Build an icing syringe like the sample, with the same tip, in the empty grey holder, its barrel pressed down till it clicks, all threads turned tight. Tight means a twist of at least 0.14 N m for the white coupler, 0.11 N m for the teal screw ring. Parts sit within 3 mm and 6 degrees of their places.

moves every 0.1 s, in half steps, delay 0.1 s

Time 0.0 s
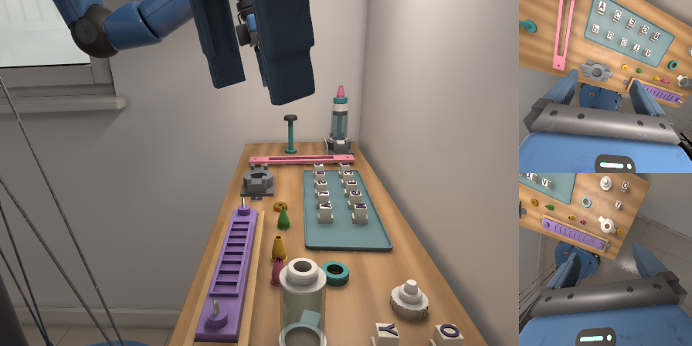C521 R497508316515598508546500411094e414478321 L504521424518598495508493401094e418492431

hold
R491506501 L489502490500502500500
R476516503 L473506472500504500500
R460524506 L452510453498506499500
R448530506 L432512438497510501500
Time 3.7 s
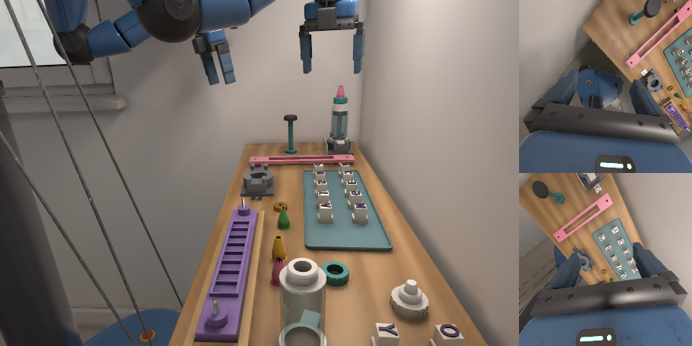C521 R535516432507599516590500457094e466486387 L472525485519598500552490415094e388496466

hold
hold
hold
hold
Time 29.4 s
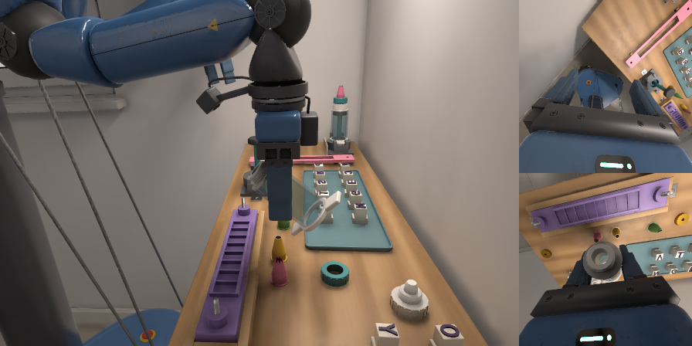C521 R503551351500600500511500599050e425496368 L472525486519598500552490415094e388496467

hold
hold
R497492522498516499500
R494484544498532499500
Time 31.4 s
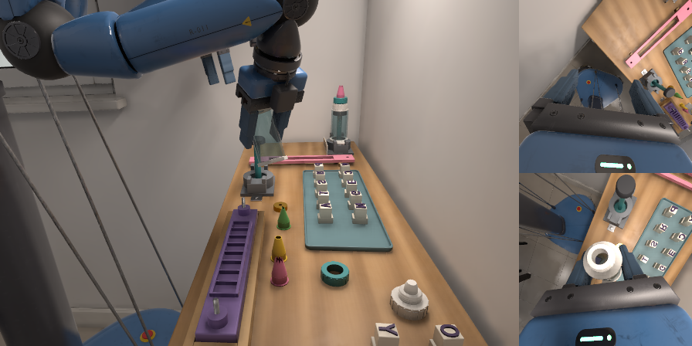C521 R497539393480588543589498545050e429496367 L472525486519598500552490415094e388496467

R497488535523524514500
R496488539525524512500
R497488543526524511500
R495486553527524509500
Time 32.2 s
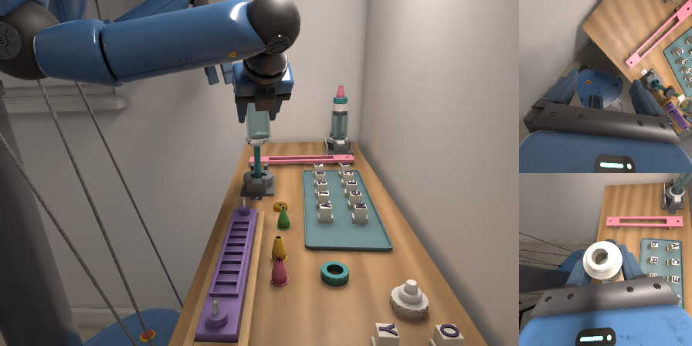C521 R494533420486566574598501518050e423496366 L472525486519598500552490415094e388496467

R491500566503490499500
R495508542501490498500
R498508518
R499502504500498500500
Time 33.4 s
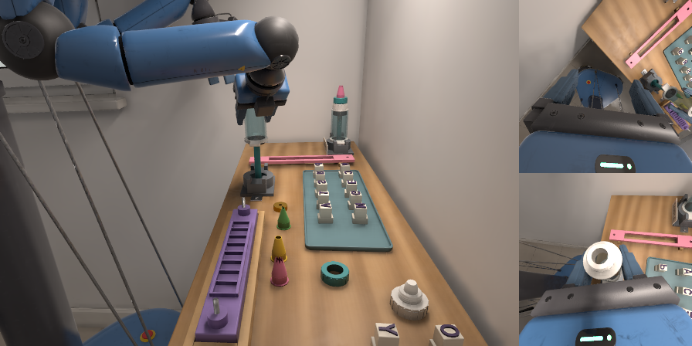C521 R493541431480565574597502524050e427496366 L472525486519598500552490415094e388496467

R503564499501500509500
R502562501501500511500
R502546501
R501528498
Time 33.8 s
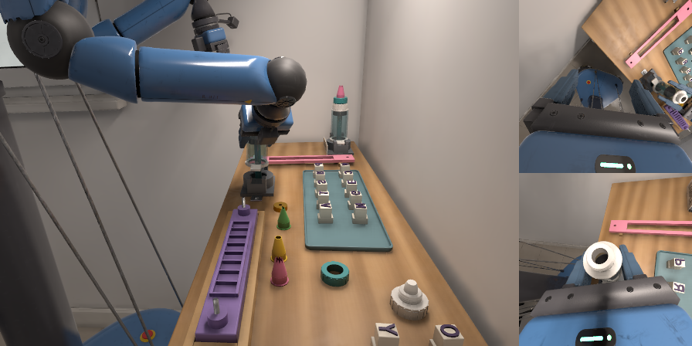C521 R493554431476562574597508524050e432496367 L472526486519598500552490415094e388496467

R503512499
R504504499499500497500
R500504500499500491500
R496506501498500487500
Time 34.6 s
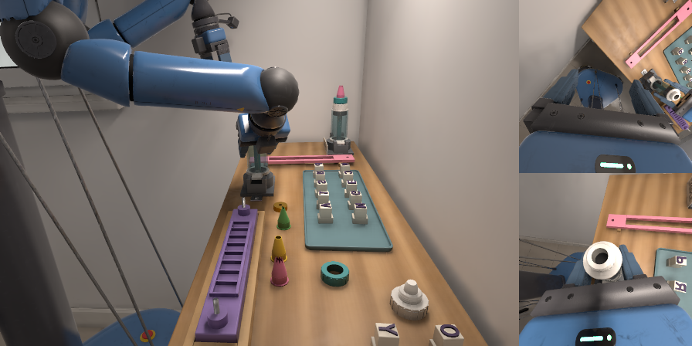C521 R493557431481565574597500524050e430496367 L472526486519598500552490415094e388496467

R500508500
R498518499
R498518499
R498520499
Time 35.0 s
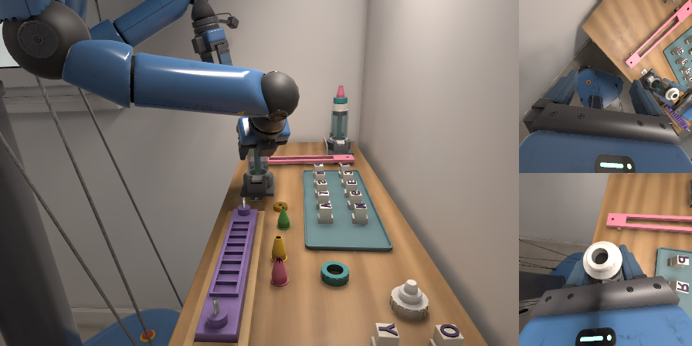C521 R493558431481564574597500524050e431496367 L471525486519598500552490415094e388496467

R498520499498500499500
hold
R498520499
hold
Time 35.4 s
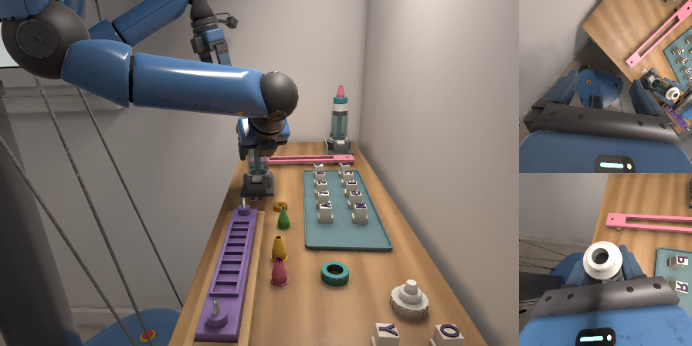C521 R493558431482565574597500524050e431496367 L471525486519598500552490415094e388496467

hold
R498522499
R498524499
hold
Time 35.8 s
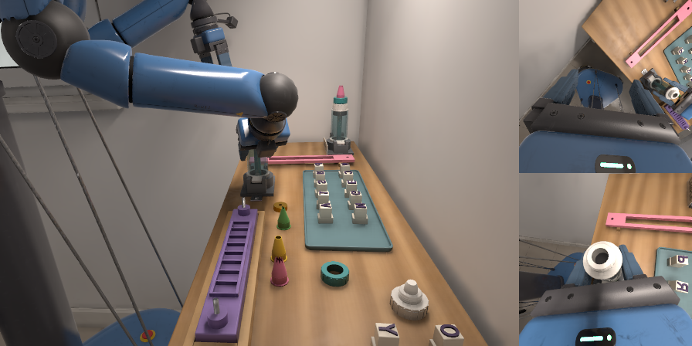C521 R493559431482565574597499524049e431496367 L471525486519598500552490415094e388496467

hold
hold
R498514499
R498502499
R498498499
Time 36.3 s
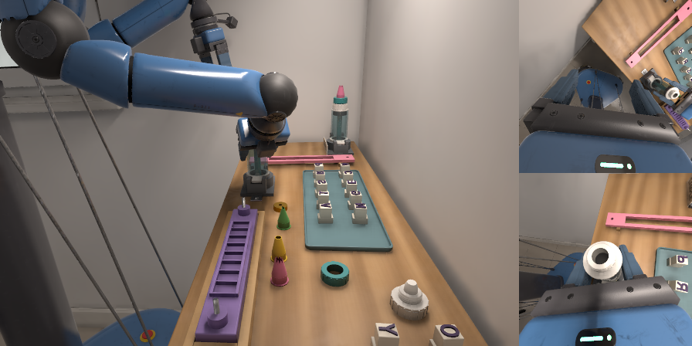C521 R493559431483565574597499524049e430496367 L471526486519598500552490415094e388496467

R498496499
R498494499
hold
hold
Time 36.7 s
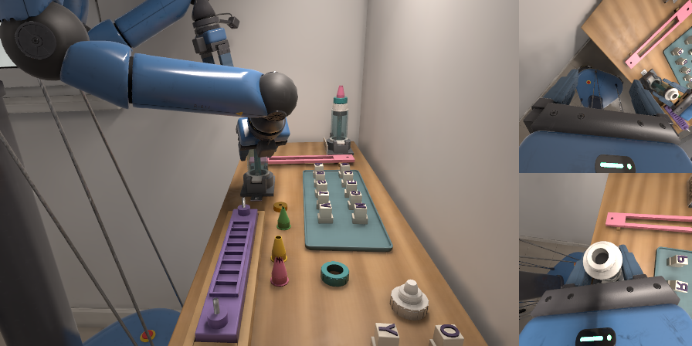C521 R493559431483565574597499524049e430496367 L472525486519598500552490415094e388496467

hold
R498498499500500500500
hold
hold
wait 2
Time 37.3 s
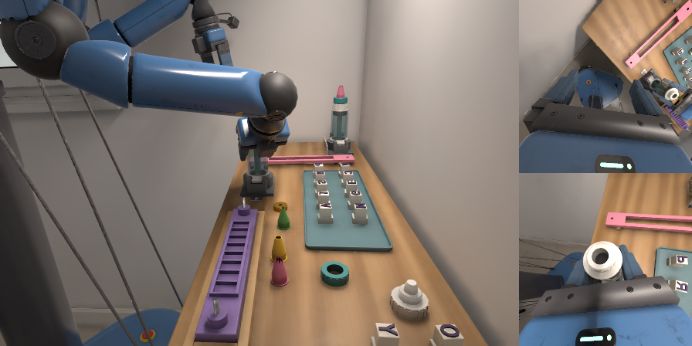C521 R493559431483565574597499524049e430496367 L472525486519598500552490415094e388496467

hold
hold
hold
R498498499500500500521
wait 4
R500502500
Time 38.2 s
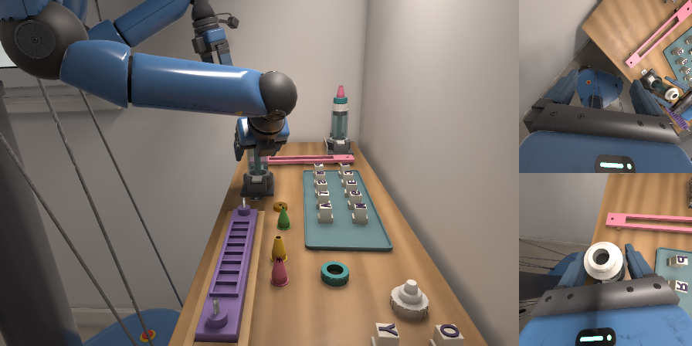C521 R493558431483565574597499524070e430496367 L472525486519598500552490415094e388496467

hold
hold
hold
hold
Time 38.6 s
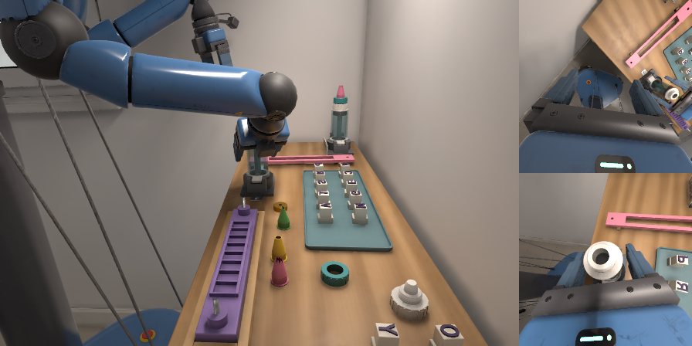C521 R493559431483565574597499524070e430496367 L472526486519598500552490415094e388496467

R507488479494498500500
R517478455487496500500
R529482430482496496500
R540492410478494495497
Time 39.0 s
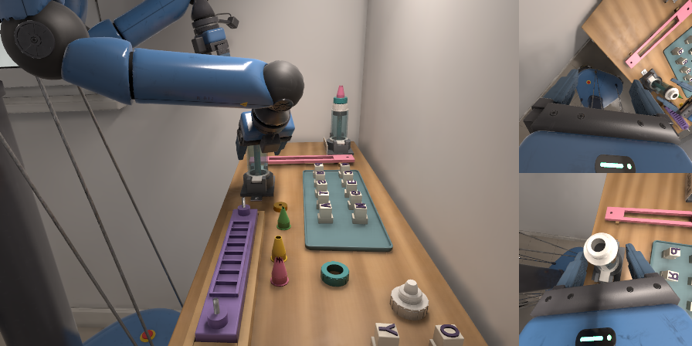C521 R497555422482571568597500526070e431496367 L472525486519598500552490415094e388496467

R543500400477494495500
R546506397475494494500
R548508398475492492494
R548510398475492492494
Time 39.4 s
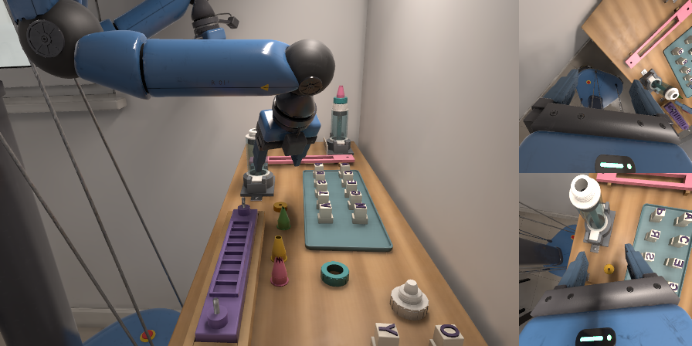C521 R507556399483583554595500530064e438496367 L472525486519598500552490415094e388496467

R548512398473494491500
R548512398473494491500
R548512398475494492500
R550514396475494492500
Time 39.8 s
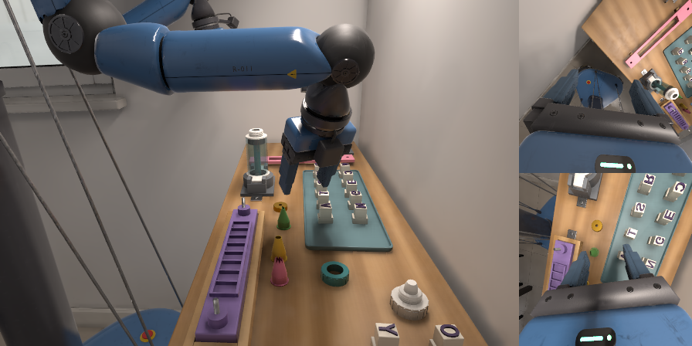C521 R517559377486592537594500534061e446495365 L472525486519598500552490415094e388496467

R550514396473494491500
R550514398474494489500
R550516398476492490500
R550516396476492490500
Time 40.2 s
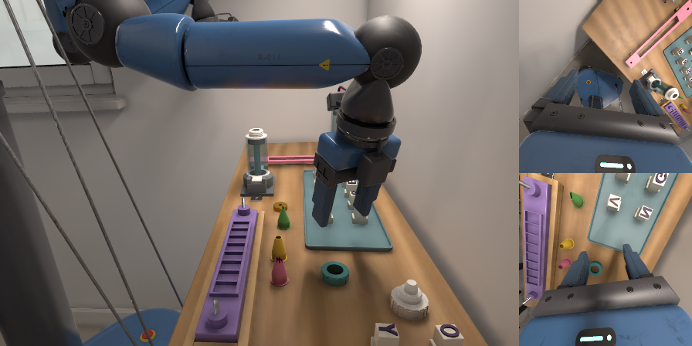C521 R528562355491598519592501539061e456492361 L472525486519598500552490415094e388496467

R550514398476494490500
R548514404476494490500
R540512422480494491500
R529508444485496493500
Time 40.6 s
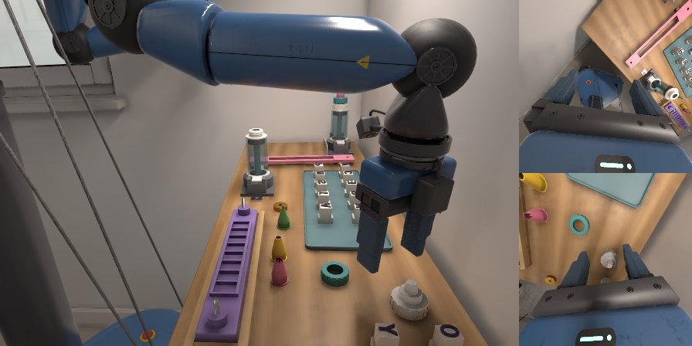C521 R538565334497600503590501543061e465488356 L472525486519598500552490415094e388496467

R516504471
hold
hold
hold
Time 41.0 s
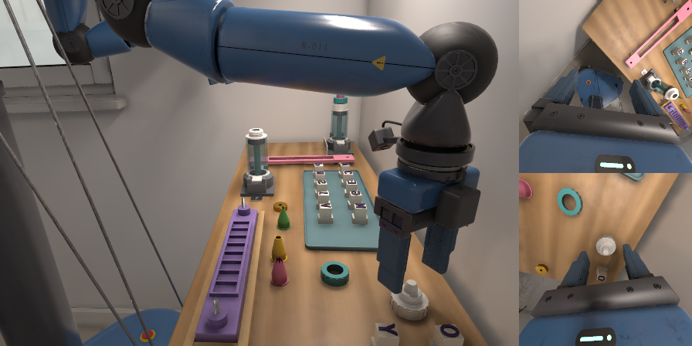C521 R540565331499600500590501543061e467487355 L472525486519598500552490415094e388496467

hold
R501518498
R501534498
R500540500501500498500
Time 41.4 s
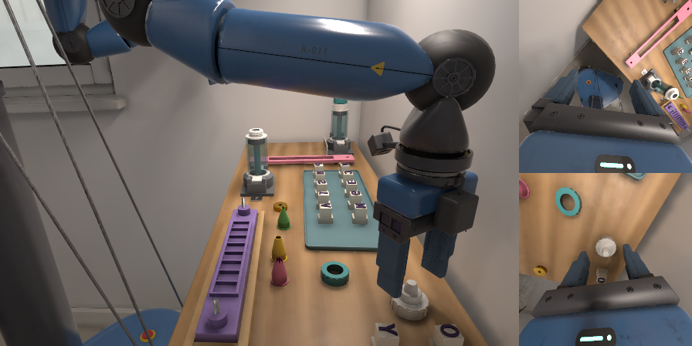C521 R540569331499600500590501543061e468487354 L472525486519598500552490415094e388496467

R502536501
R501528498
R500520500498500499474
R499512502
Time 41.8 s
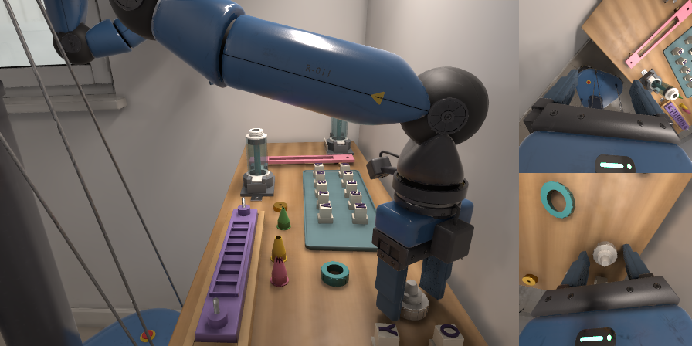C521 R540576330500600500590500543061e471485353 L472525486519598500552490415094e388496467

R500504500
hold
hold
hold
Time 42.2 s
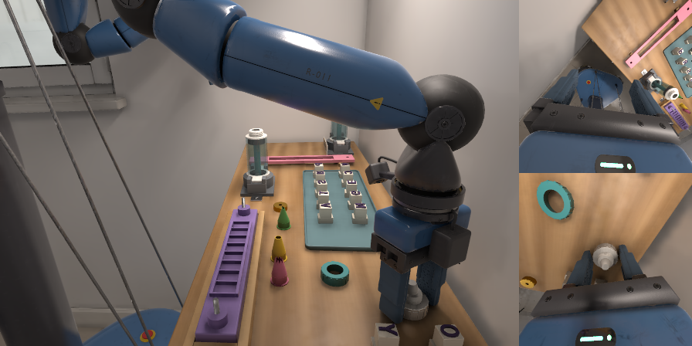C521 R540577330500600499590500543040e471485353 L472525486519598500552490415094e388496467

hold
hold
R500498500500500500495
hold
R500500500
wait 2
R494482511500492500500
R488464525500482500500
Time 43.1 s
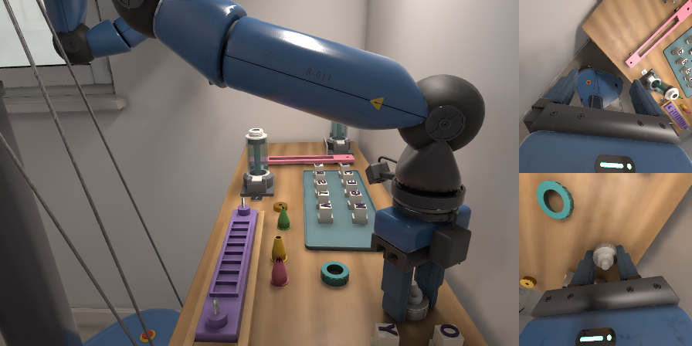C521 R540576331500600500590501544040e469486354 L472525486519598500552490415094e388496467

R476458549500472500500
R466456567500466500500
R461458576502462501500
R460460579502462501500
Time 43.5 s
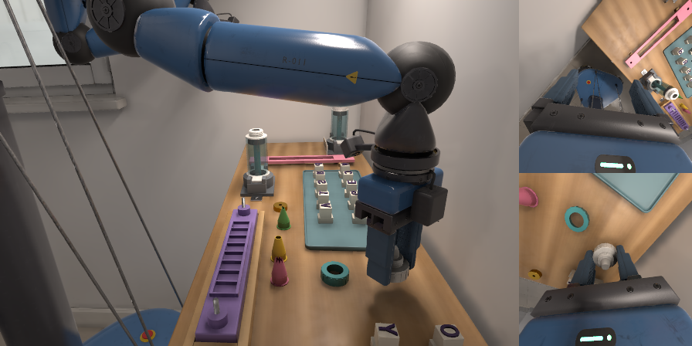C521 R535567342500600499578500562040e457492361 L472525486519598500552490415094e388496467

R461464582500462500500
R461468582499460502500
R459470581501460503500
R459470581502462501500
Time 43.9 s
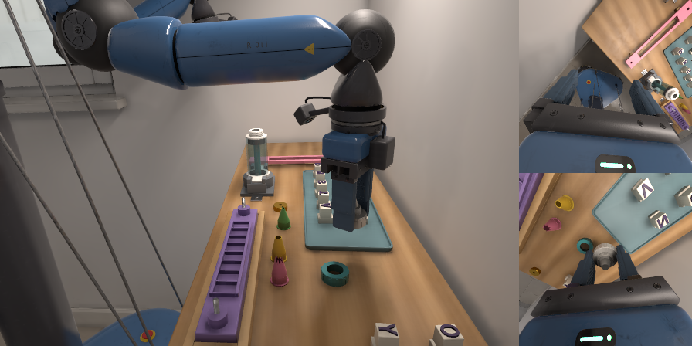C521 R526559360500600499556501583040e445495366 L472525486519598500552490415094e388496467

R458472583502462501500
R458472583502462501500
R460474584502462501500
R460474584500462500500
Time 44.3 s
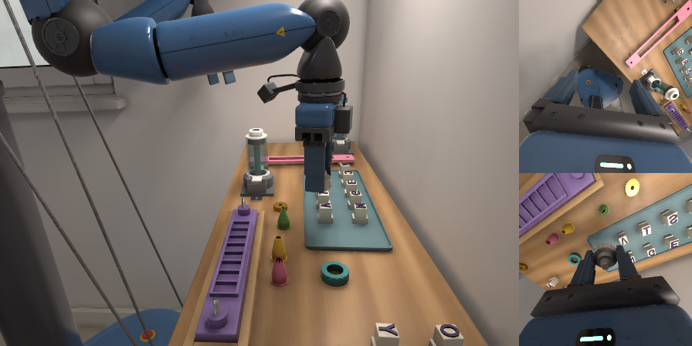C521 R517552378500600500530500595040e437496368 L472525486519598500552490415094e388496467

R461474582499462502500
R459476581501462503500
R458476583502462501500
R460478584502462501500
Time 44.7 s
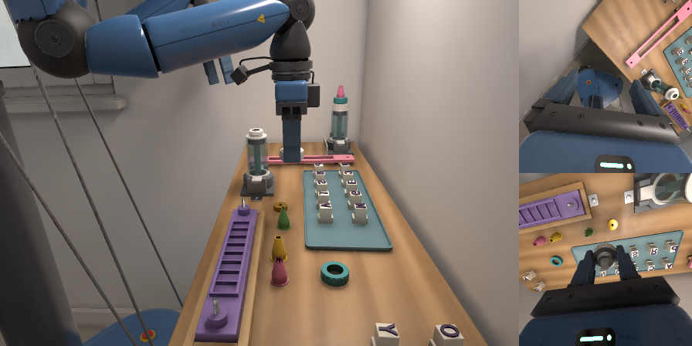C521 R508547396500600499502501600040e433496368 L472526486519598500552490415094e388496467

R460478584502462501500
R460480584502462501500
R461482580499464502500
R466486573499468502500
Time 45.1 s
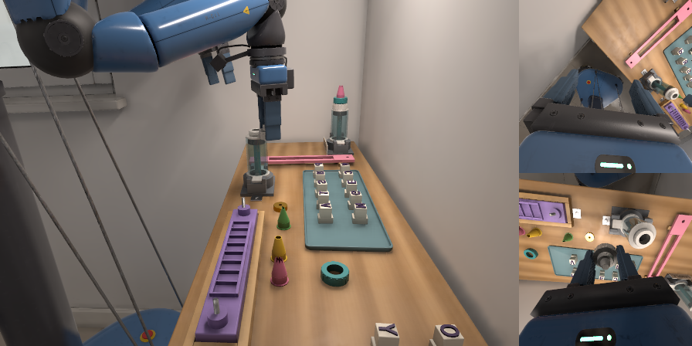C521 R499542414500600500473501596040e435496370 L472525486519598500552490415094e388496467

R473492557502476501500
R482498536502482501500
R492500518
hold
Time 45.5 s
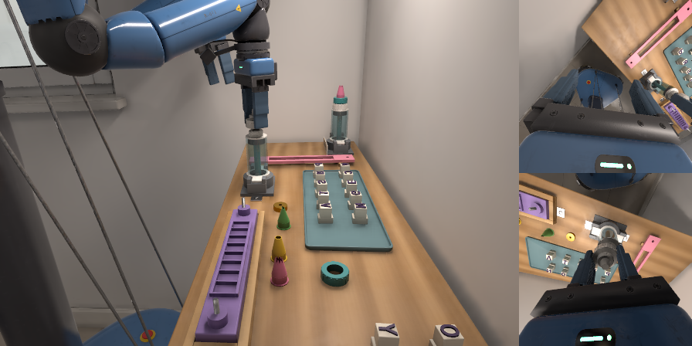C521 R494541425500600500457500590040e436496372 L472526486519598500552490415094e388496467

R500500500
hold
R500500500
R502504501
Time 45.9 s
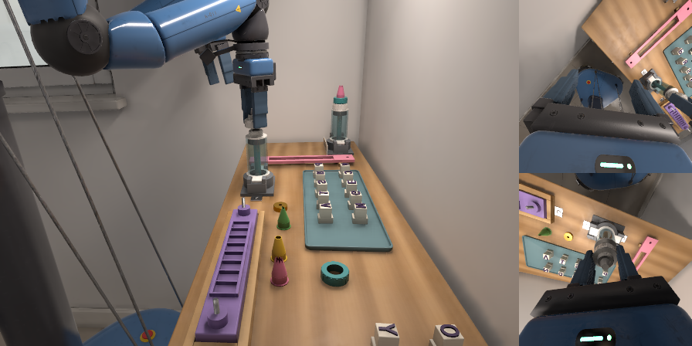C521 R494541425500600500457500590040e436496372 L472525486519598500552490415094e388496467

R502510501
R502512501
R500512500
R500508500
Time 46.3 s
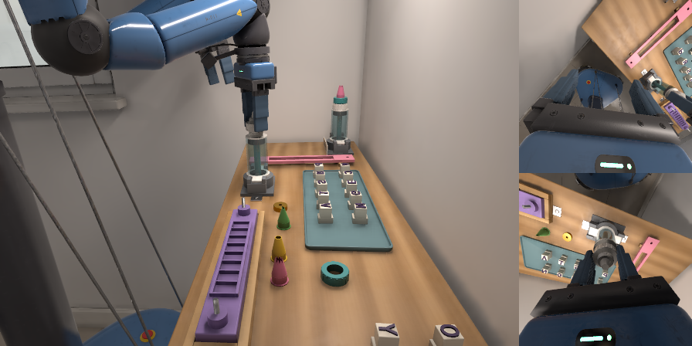C521 R494544425500600500457500590040e436496372 L472525486519598500552490415094e388496467

R500506500500506500500
R500502500500540500500
R500502500500578500500
R500502500500596500500
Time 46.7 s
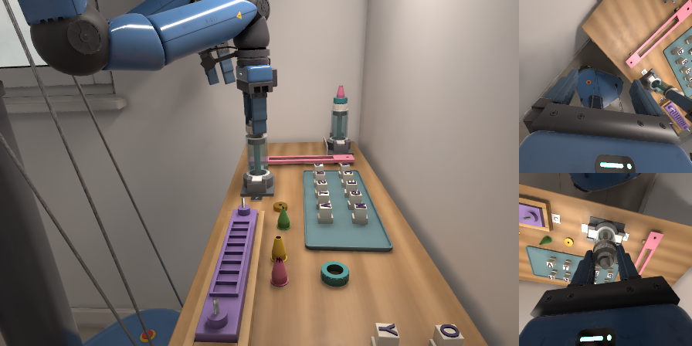C521 R494544425500600500486500599040e436496372 L472525486519598500552490415094e388496467

R500502500500598500500
R500502500500598500500
R500502500501598498500
R500502500501598498500
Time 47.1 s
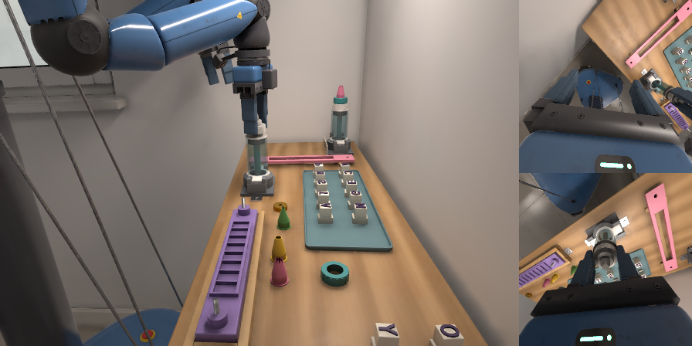C521 R494544425500600500556500583040e436496372 L472525486519598500552490415094e388496467

R499502502500598500500
R499502502500598500500
R499502502500598500500
R499502502500598500500
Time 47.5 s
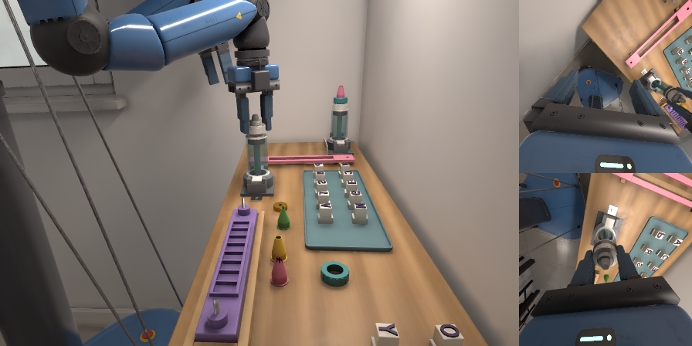C521 R494544425500600500597500523040e436496372 L472525485519598500552490415094e388496467

R502502501500598500500
R502502501500598500500
R502502501501592498500
R501502503501558498500
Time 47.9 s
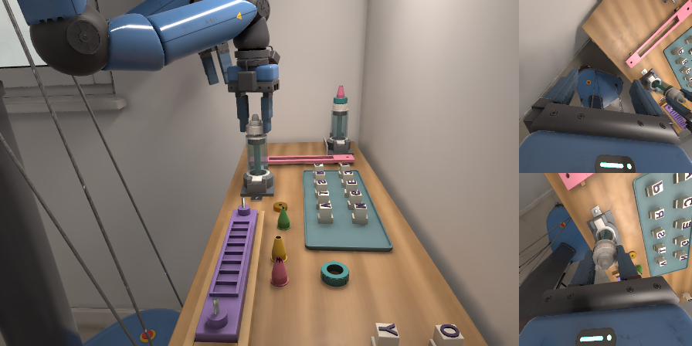C521 R494544425500600500588500453040e436496372 L471525486519598500552490415094e388496467

hold
R502502501500504500500
hold
R500500500
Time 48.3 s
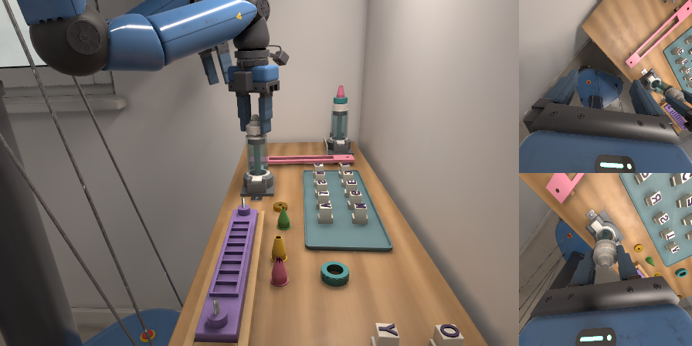C521 R494544425500600500583500444040e436496372 L472525486519598500552490415094e388496467

hold
hold
hold
R499500502500498500510
hold
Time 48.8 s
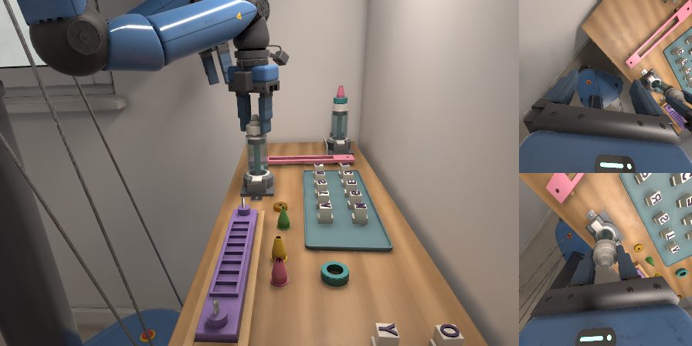C521 R494544425500600500583500445040e436496372 L472525486519598500552490415094e388496467

R500500500500500500500
hold
R500500500500498500500
R502500501500464500500
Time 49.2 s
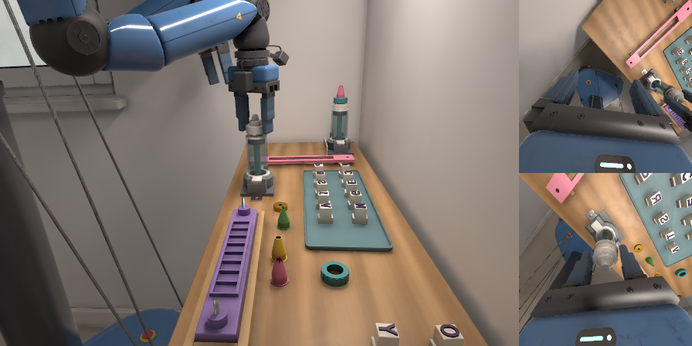C521 R494544425500600500584500445050e436496372 L472525486519598500552490415094e388496467

R502500501500422500500
R500500500500400500500
R500500500500396500500
R500500500500396500500
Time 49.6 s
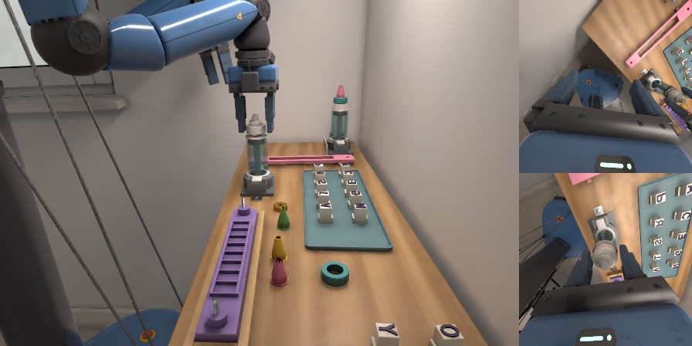C521 R494545426500600500600500501050e436496372 L472525486519598500552490415094e388496467

R500500500500396500500
R500500500500396500500
R500500500500396500500
R498498499500396500500
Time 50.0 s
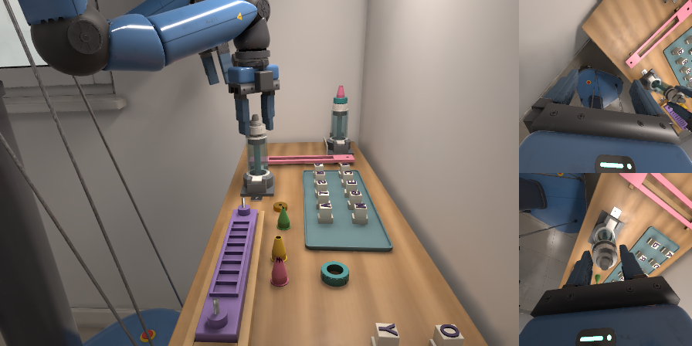C521 R495545426500600500569500572050e436496372 L472525486519598500552490415094e388496467

R498498499500396500500
R500500500500396500500
R500500500500396500500
R500498500500396500500
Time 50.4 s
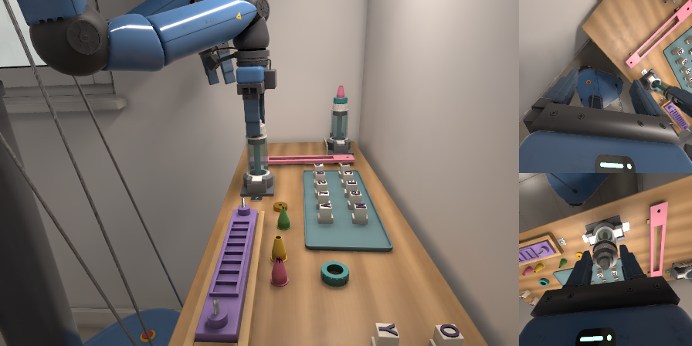C521 R494545426500600500497500600050e436496372 L472525486519598500552490415094e388496467

R500498500500394500500
R500500500500396500500
R500500500500396500500
R500500500500396500500
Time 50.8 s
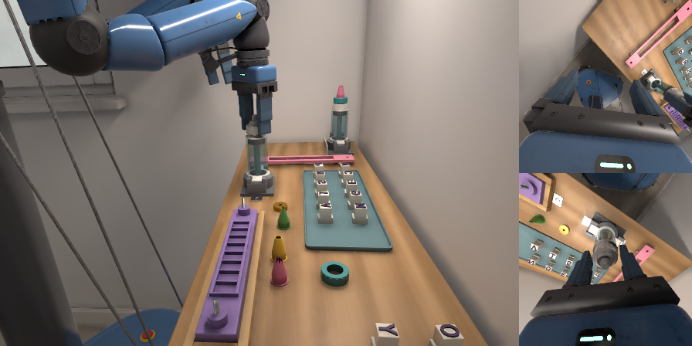C521 R494544426500600500426500568050e436496372 L472525486519598500552490415094e388496467

R500500500500396500500
R500498500500396500500
R500498500500394500500
R500500500500396500500
